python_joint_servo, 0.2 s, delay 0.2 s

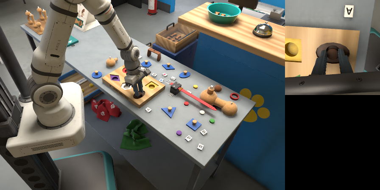R joints -18 23 132 -30 23 94, 456 85 47, 14 -15 -98, -75 -66 -1, 23. Torso joints 502. Base. Camera 297 -693 814, 16 69 -70, 98 -22 0
arm.servo_j([-0.315, 0.404, 2.300, -0.516, 0.393, 1.634])
arm.gripper.move(0.023)
torso.move(0.502)
base.move(0.000, 0.000, 0.000)

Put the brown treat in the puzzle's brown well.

arm.servo_j([-0.316, 0.426, 2.304, -0.549, 0.371, 1.671])
arm.gripper.move(0.038)
